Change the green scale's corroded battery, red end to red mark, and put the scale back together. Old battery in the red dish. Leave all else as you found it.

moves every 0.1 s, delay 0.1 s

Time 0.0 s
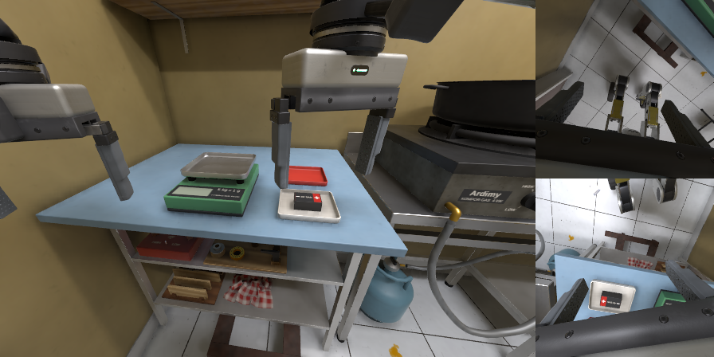C528 R517527300500600500405500470110e586488287 L438533294500600500595500530110e394490238

hold
B502500505
B507500517
B514500532
B521501546
R499500501 L499501500 B526502558
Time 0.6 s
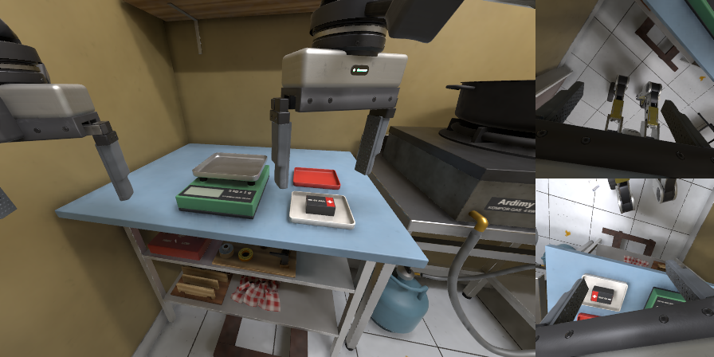C528 R517527300500600500405500470110e588488284 L438533294500600500595500530110e395490239

B529502565
R499500500 B529502568
B529502567
B526501562
B522501552
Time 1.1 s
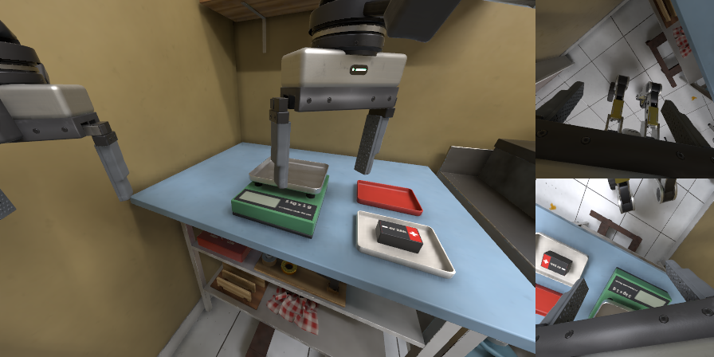C528 R517527300500600500405500470110e588488283 L438533294500600500595500530110e395490239

B517501539
B511500524
hold
R502500499 L501499500 B500500492
L501499500 B499500477
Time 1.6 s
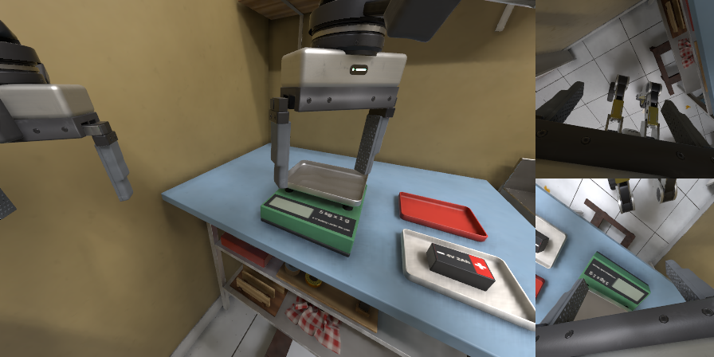C528 R517527300500600500405500470110e586488287 L438533294500600500595500530110e394490238

B500500463
L501500501 B500500450
R501500500 B500500440
L501500500 B500500434
B500500431
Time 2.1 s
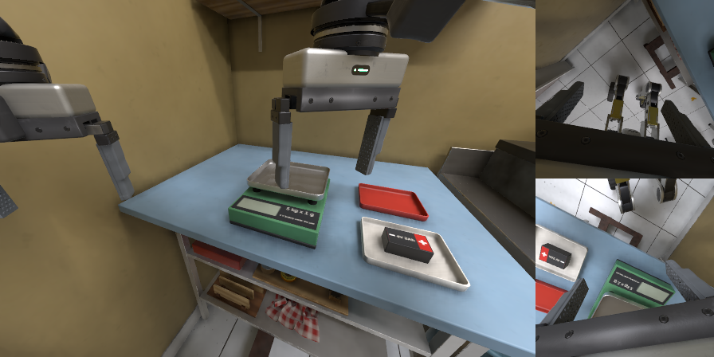C528 R518527300500600500405500470110e585488289 L438533295500600500595500530110e394490236

B500500430
B500500433
B500500440
B500500449
B500500461
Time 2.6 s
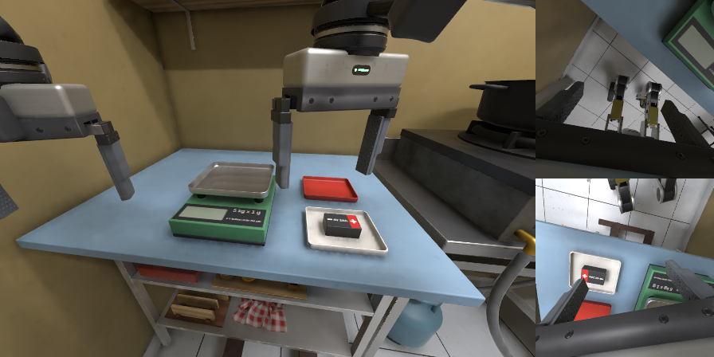C528 R518527300500600500405500470110e585488289 L438533295500600500595500530110e394490236

B500500475
R499500500 B500500489
L499500499
R499500500
hold
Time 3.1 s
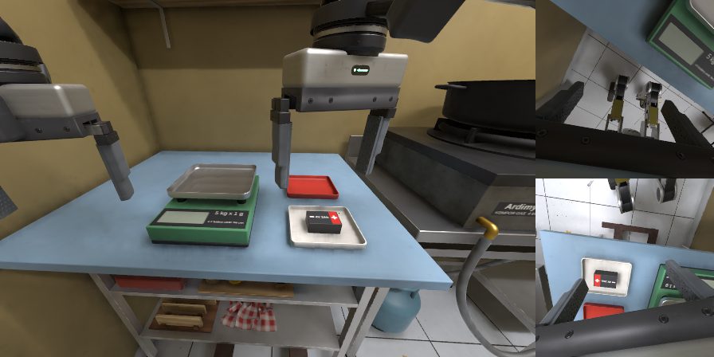C528 R518527300500600500405500470110e587488287 L438533294500600500595500530110e394490238

hold
R498502510500513500492 L501504511509504501484
R496505520500526500480 L503508523518509502462
R494507527500534500500e491495501 L504511530524512503500
R494507530500538500489e488493500 L505512534527513504478
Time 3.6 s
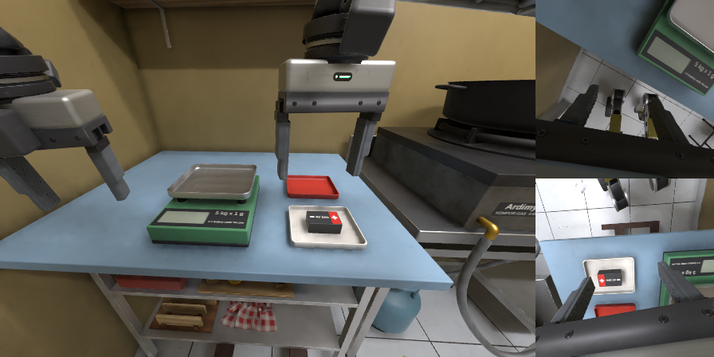C528 R516528306500600499400500496090e585487288 L439536301499598518598497521072e393491237

R494506530501539500500e487493502 L505511535528513504500
R494507531501540500489 L505509533527513503490
R493507531500540500500e486502511 L505507526522511502500
R493507530500540501489 L504505518516508502500
R494508530501539501500 L502502509509504501500
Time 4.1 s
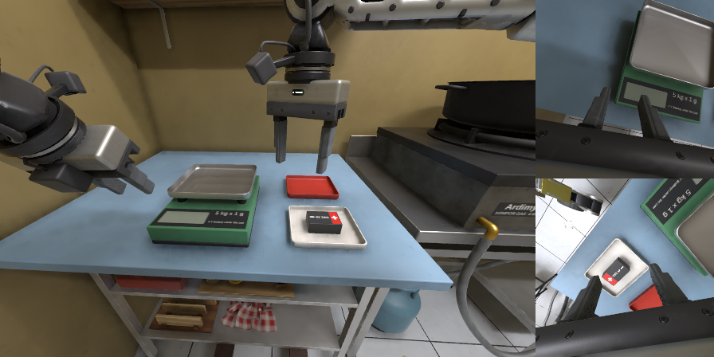C528 R513532323500600499425501566057e578485291 L442541318502580560600499497040e388497236

R494507530501539500489e484503511
R493507530500540500500e483504512
R494507530500538500494e482503510
R495505524501531500500e486506510
R496504517501523500500e491507509
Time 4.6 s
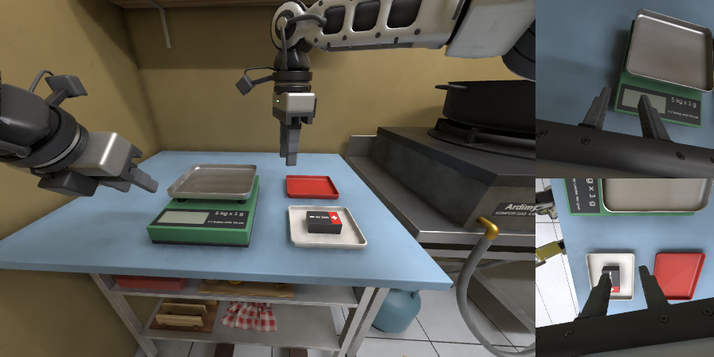C528 R510536338500600499483501599040e568487296 L442541319503577564600500495040e386498235

R498502509501512500500
R500501503 L500500500
R500500500500500500500
R500500500
hold
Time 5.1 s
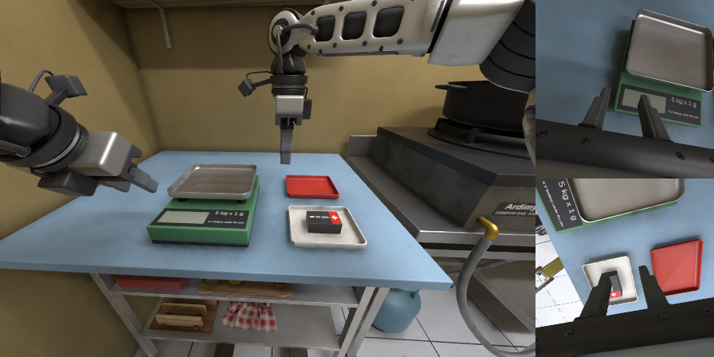C528 R509537343500600500505500600040e566489299 L442541319503577564600500495040e386498235

L500500503500500500497
L501502516e507497510
L502504531e512497521
L502506542e515500529
L502506548
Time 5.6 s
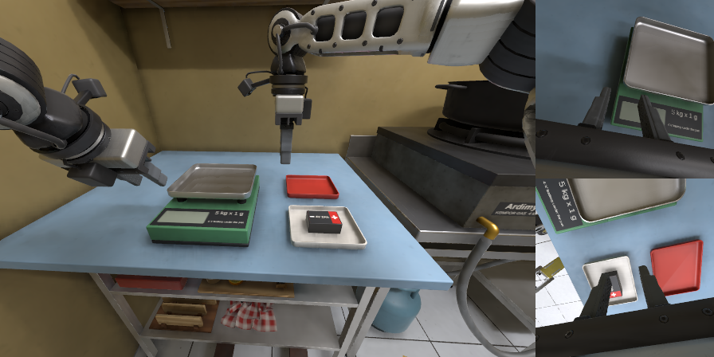C528 R509537343500600500505500600040e566489299 L442542326503577564600500495040e389497240

L502506548501501500500
L502507545501501500487
L501511535
L501516524
L500519513
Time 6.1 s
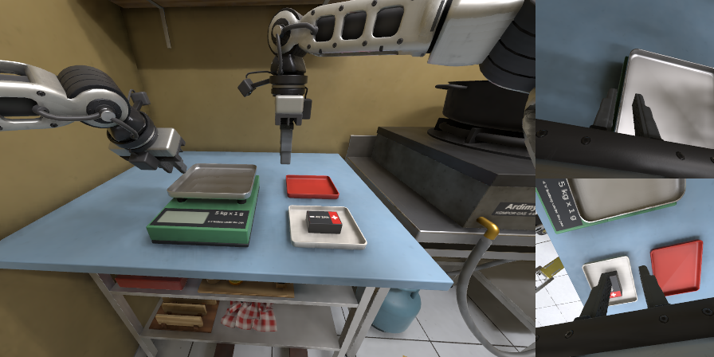C528 R509537343500600500505500600040e566489299 L443546350504577564600500494024e398501257

L501519506
L500512502
L500504501500500500497
hold
L500500500500500500479
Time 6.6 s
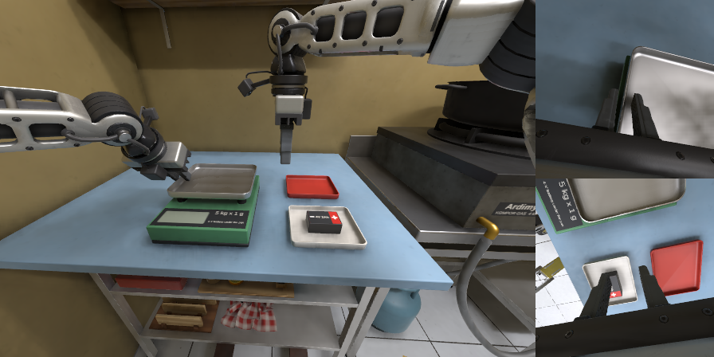C528 R509537343500600500505500600040e566489299 L443554354504577564600500495021e399505260

hold
L500498500
L499486500
R498500501 L496475499e501490494
R485500504 L481478498e493494489
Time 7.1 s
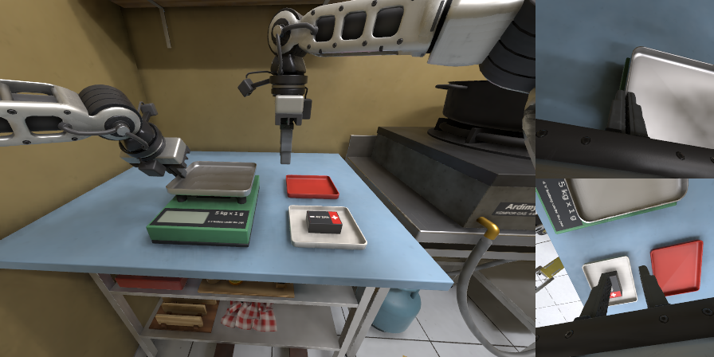C528 R509537343500600500505500600040e566489299 L443550354504577564600500494002e399504260

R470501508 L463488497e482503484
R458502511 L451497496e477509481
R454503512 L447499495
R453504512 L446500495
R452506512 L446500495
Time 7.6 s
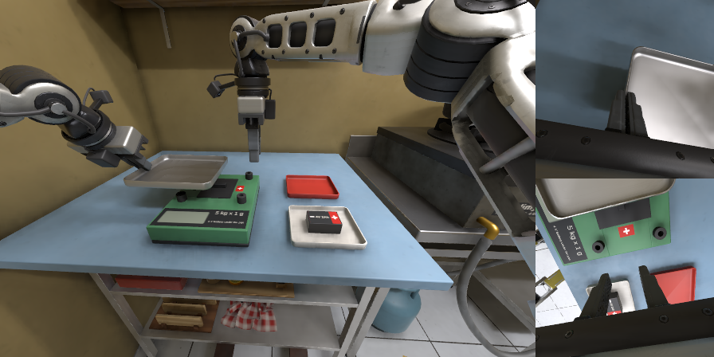C528 R489538348500600499505501600040e548491303 L420546352504577564600500494003e391506251

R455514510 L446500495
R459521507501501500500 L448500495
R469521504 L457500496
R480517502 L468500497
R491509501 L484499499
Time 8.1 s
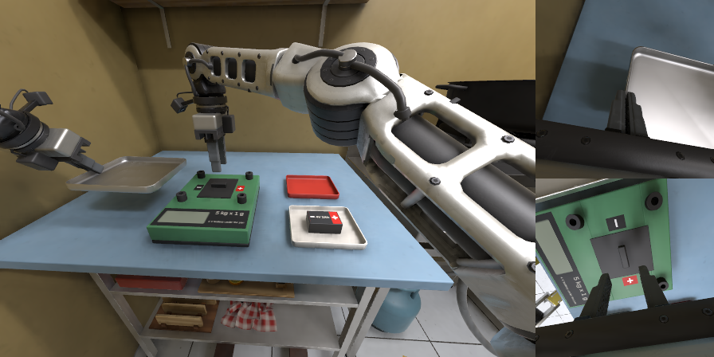C528 R468547352501600500505500600040e521504304 L393546349504577564600500494003e382513243

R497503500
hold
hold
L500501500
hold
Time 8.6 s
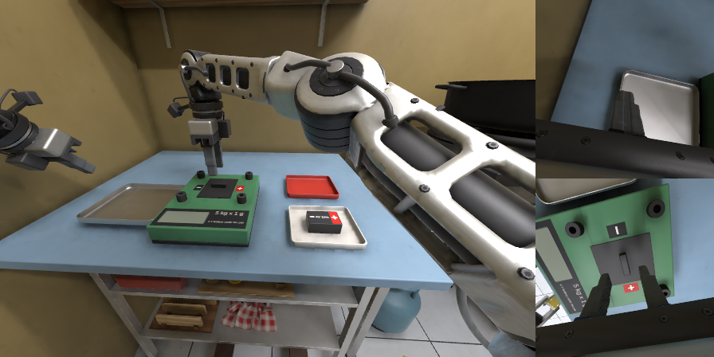C528 R467548352500600500505500600040e519506304 L391546349504576564600500495000e381514243

R500500500 L500500499500500500510
L499504492
L497508482500499500513
L495512475
L495514472500499500507
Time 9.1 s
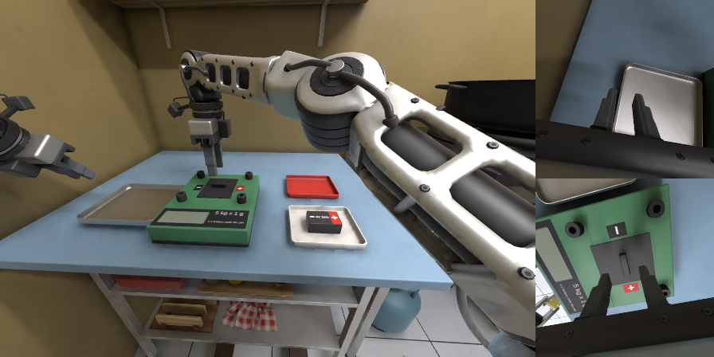C528 R467548352500600500505500600040e519506304 L390548344503576564600500495024e379515239

L496512475
L497508482
L498505490
hold
hold
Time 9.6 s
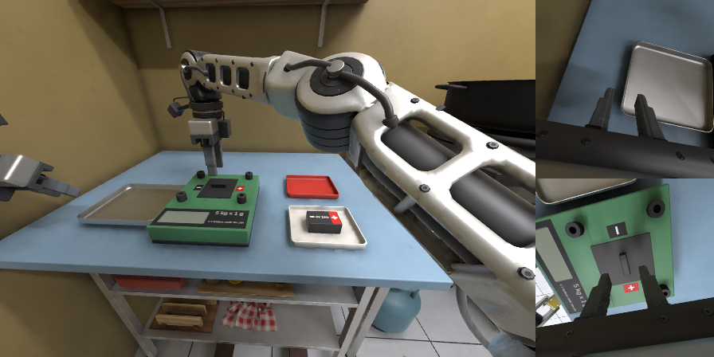C528 R467548352500600500505500600040e519506304 L388553334503576565600500496031e375519228

L502506512500501500497
L503511524500501500496
L504515532499502500500
L504515532
L503518523501501500500e508502521
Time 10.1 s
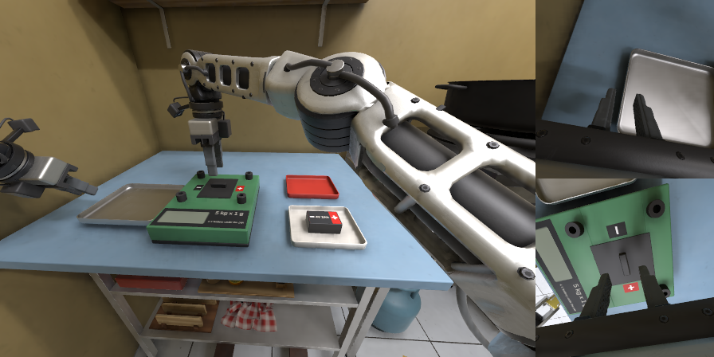C528 R467548352500600500505500600040e519506304 L389558345504577564600500494027e377519236

L502519513501501501496
L500519506
L500517502
L500510500
hold
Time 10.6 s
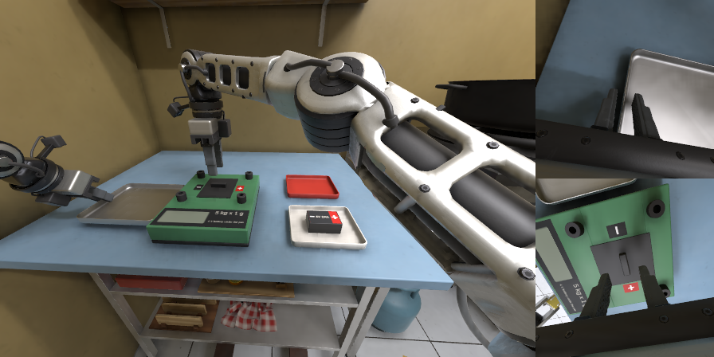C528 R467548352500600500505500600040e519506304 L390568350504577564600500493023e379522243

hold
L500500500500500500478
hold
hold
hold
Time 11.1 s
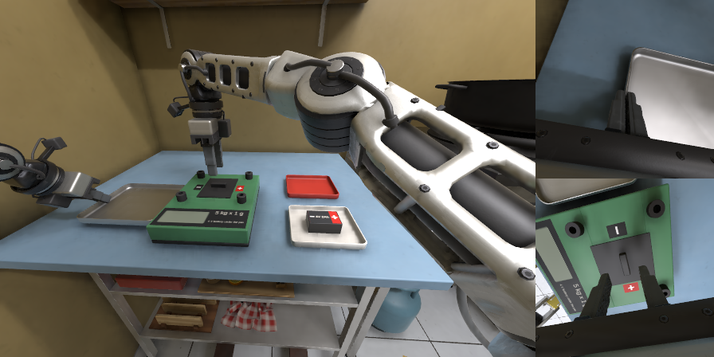C528 R467548352500600500505500600040e519506304 L390568350504577564600500493003e379522243

L500497500500500500500
L500485500
L500471500
L501462500
L501461500e500503501
L501466498500499499500e499507503
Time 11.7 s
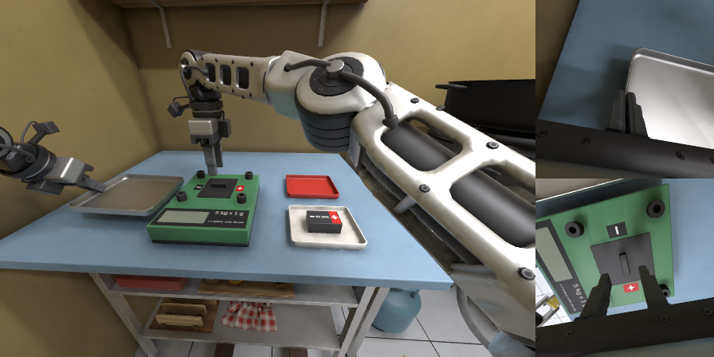C528 R467548352500600500505500600040e519506304 L390558350504577564600501493003e380519243

L500474497500498499500
L501482498
hold
hold
R500513500
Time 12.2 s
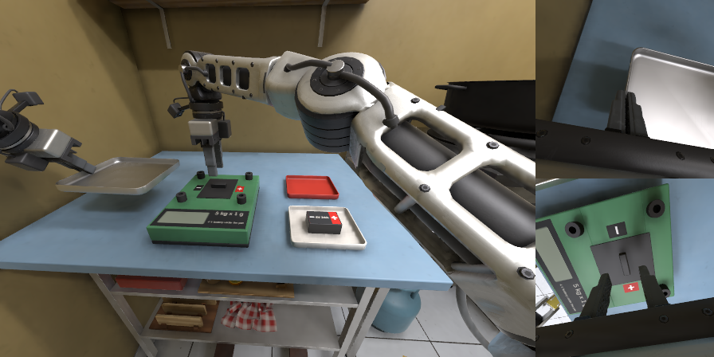C528 R467549352500600500505500600040e519506304 L390546349503577564600501494003e380520244

R501525500500500500484
R501526500
R500520500
R500512500 L501499500500500498500
R500504500
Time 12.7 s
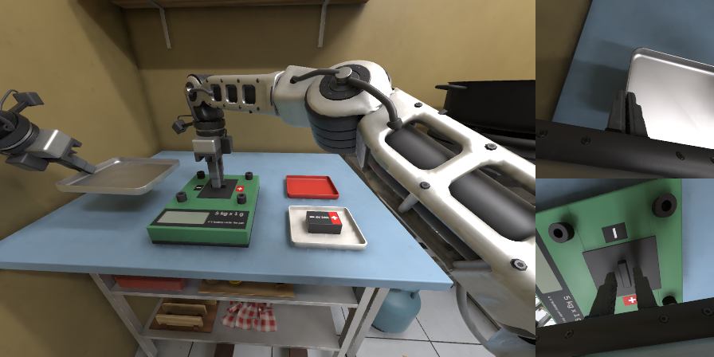C528 R467559352501600500505500600024e523507307 L390546349503577564600501494003e380520244

hold
R500499500500500501476
hold
hold
L500499499
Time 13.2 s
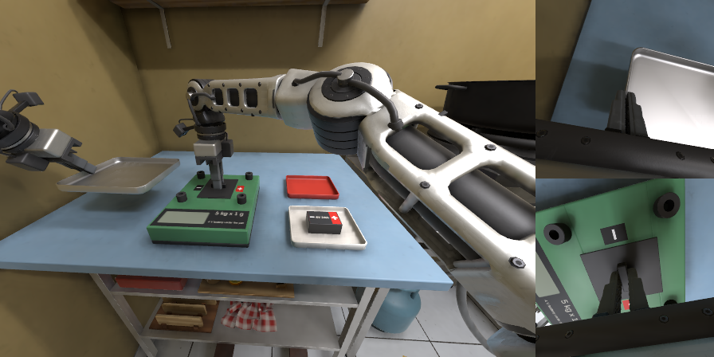C528 R467560352500600500505500600011e523508307 L391546349504577564600500494003e380520244

R500499500
R500493500
R500487500
R500485499
R500488499
R500493499
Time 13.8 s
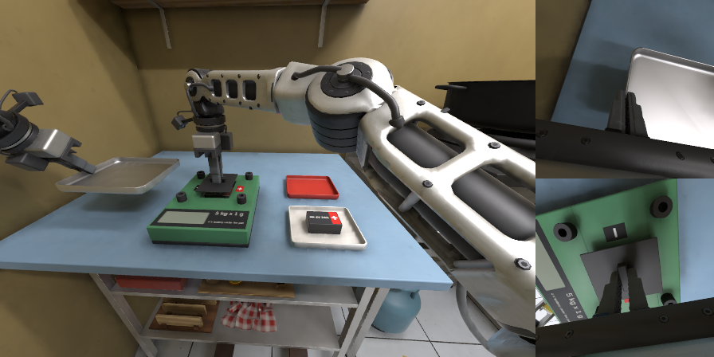C528 R467555352500600500505500600011e523507306 L391546349504577564600500494003e380520244

hold
R500500500
hold
R500500498
R499500485
R498500469
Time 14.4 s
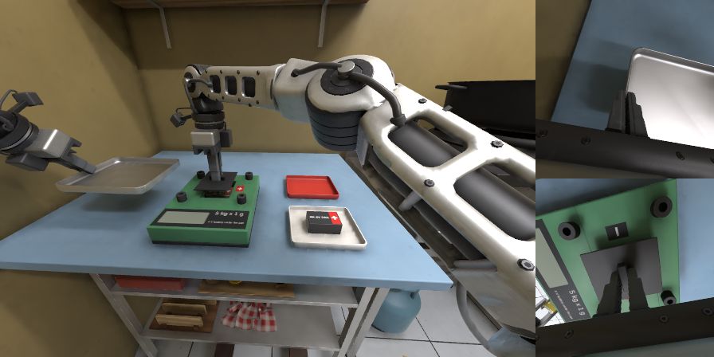C528 R467554351500600500505500600011e522506306 L391546349504577564600500494003e380520244

R498499457
R498500453e517476490
R499501459
R499504468499501500500
R499509481
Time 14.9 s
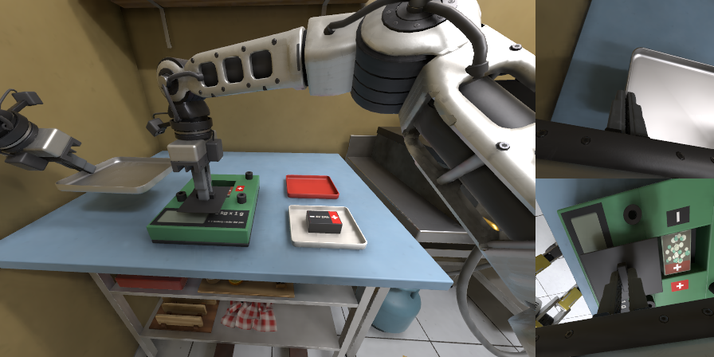C528 R465554329500600501506499600011e532494302 L391546349504577564600500494003e380520244

R499513491
R500509497
hold
hold
R500500500500500500519
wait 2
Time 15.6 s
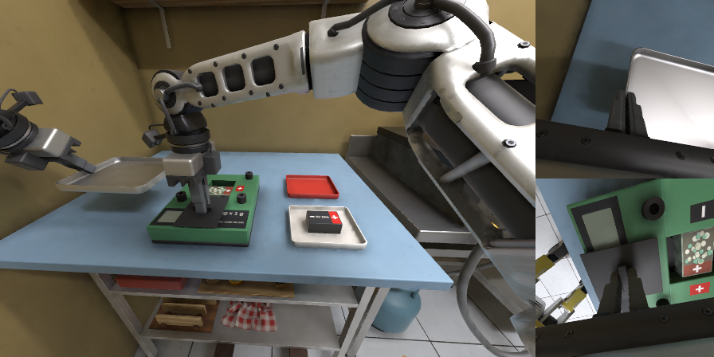C528 R465558325500600500506500600011e533494302 L391546349504577564600500494003e380520244

R500500500
hold
hold
R500498501
R500487504
R501478510500500500513
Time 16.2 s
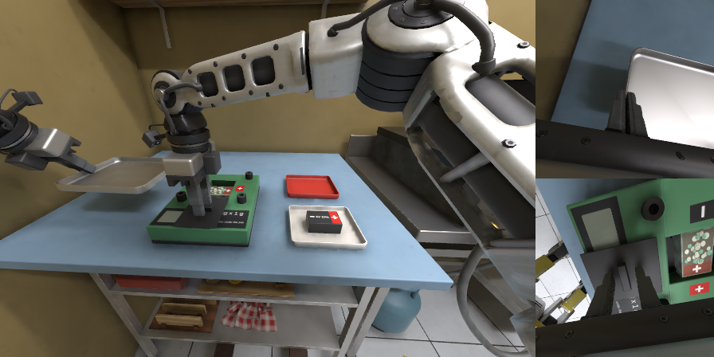C528 R465558325500600500506500600030e533494302 L391546349504577564600500494003e380520244

R502483525
R502494539500499499515
R502502544
R502504543500500500505
R503504535
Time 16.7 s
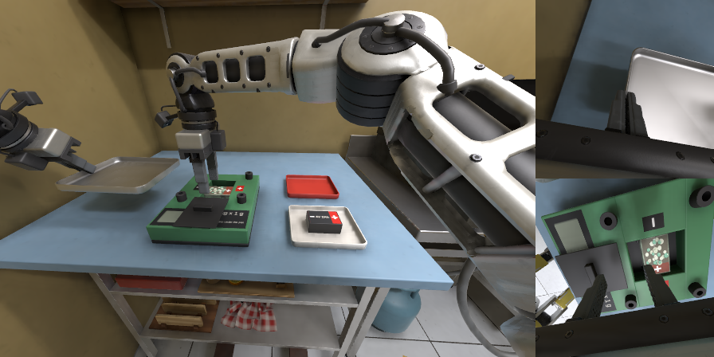C528 R466551339500600500506500600053e528499304 L391546349504577564600500494003e380520244

R502503524501500500500
R500501512
R500500504
hold
hold
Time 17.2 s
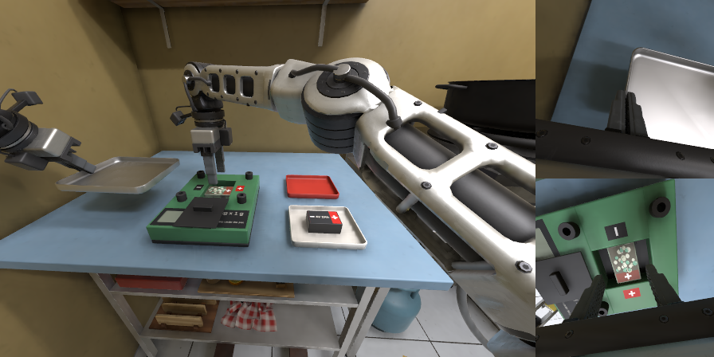C528 R467553352500600500505500600058e521507306 L391546349504577564600500494003e380520244

R500510500
R500521500
R500524500
R500521500
R500519500
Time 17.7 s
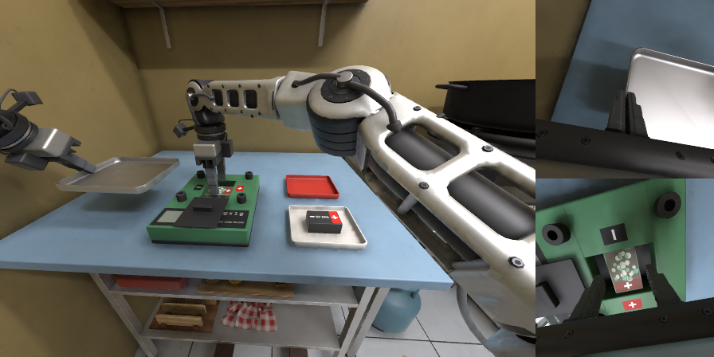C528 R467561352500600500506500600058e523508307 L391546349504577564600500494003e380520244

R500516500e502502502
R500509499e501499500
R500502499
hold
R500499500500500500460
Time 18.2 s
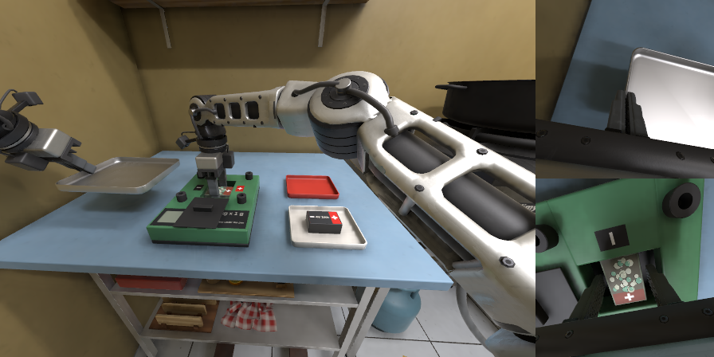C528 R467567352500600500506500600058e524510309 L391546349504577564600500494003e380520244

R500500500500500500460
R500500500500500500460
R500500500500500500490
R500497500500500500490
R500484500500500500490
R500469500
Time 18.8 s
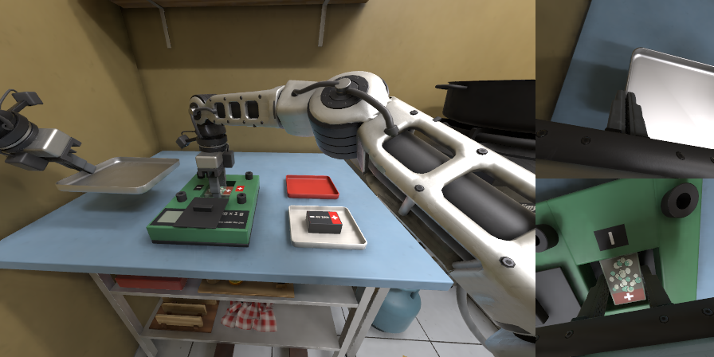C528 R467566352500600500506500600044e524510308 L391546349504577564600500494003e380520244

R502460500
R508462502
R524475508
R540489513
R548497516
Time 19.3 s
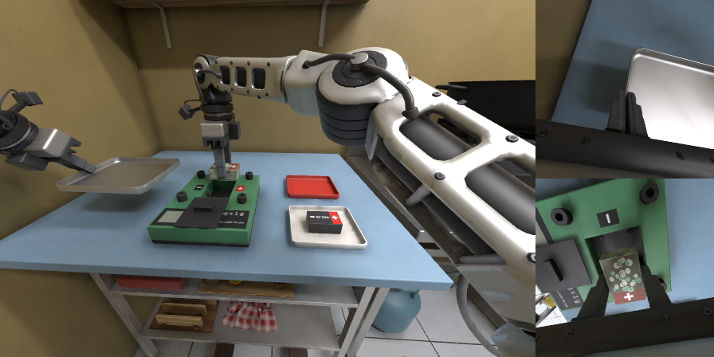C528 R474550355500600500506500600044e525504306 L391546349504577564600500494003e380520244

R549500516
R549502516e537495504
R549503516e535496502
R549505516e534500502
R549509516
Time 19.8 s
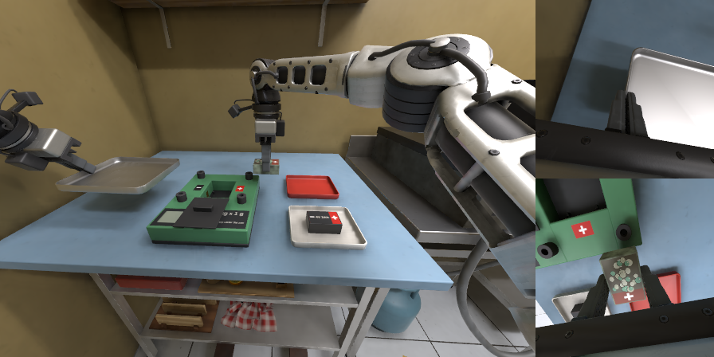C528 R501551364500600500506500600044e547501309 L391546349504577564600500494003e380520244

R548512516e533512504
R546514515
R543516514
R539516512
R528518509
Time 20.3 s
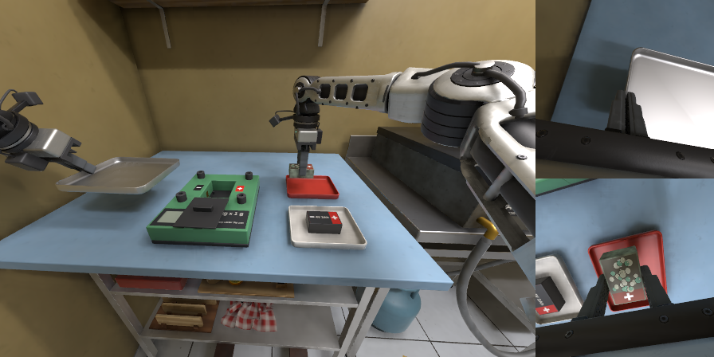C528 R527559372500600500506500600044e564506311 L390546349504577564600500494003e380520244

R517519506
R508520503e509513502
R503519501
R500511500
R499502499
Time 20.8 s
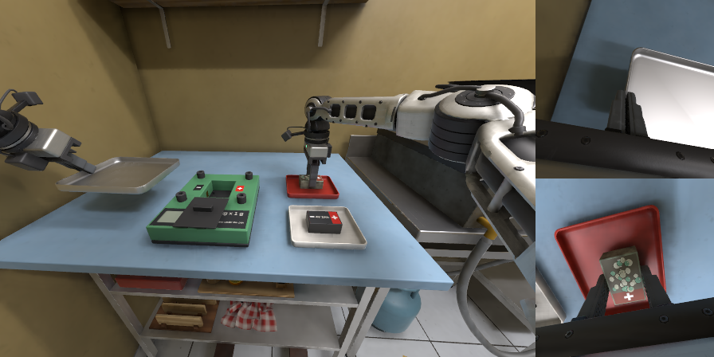C528 R533569374500600500506500600044e570512312 L390546349504577564600500494003e380520244

R500499499
hold
R500500500500500500516
hold
hold
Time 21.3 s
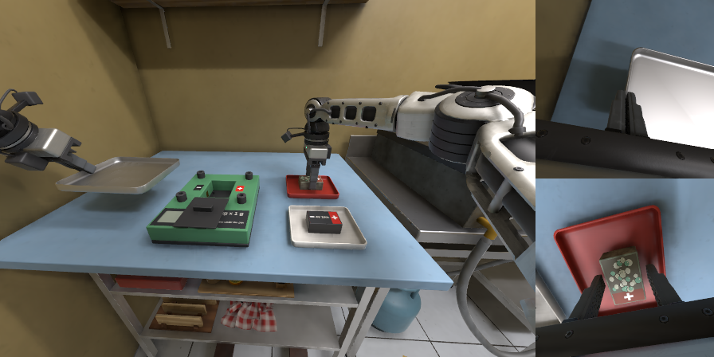C528 R533569374500600500506500600060e571513312 L391546349504577564600500494003e380520244

hold
R500497500
R500485499
R500474495
R499475480500500500503
R498483465500500500505
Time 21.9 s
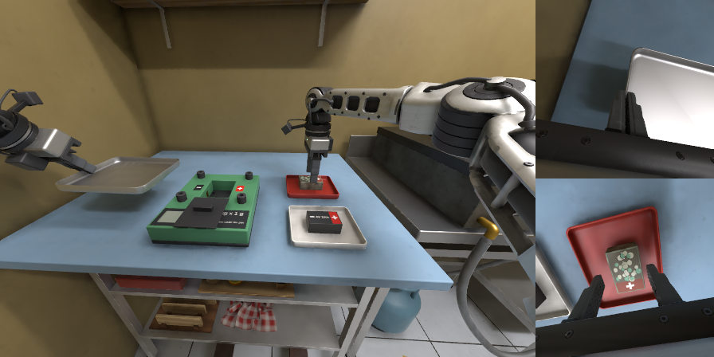C528 R533563373500600500506500600060e570510311 L391546349504577564600500494003e380520244

R498491456
R498497453500499500503
R498499452
R497499452e523495483
R497500453e520496484
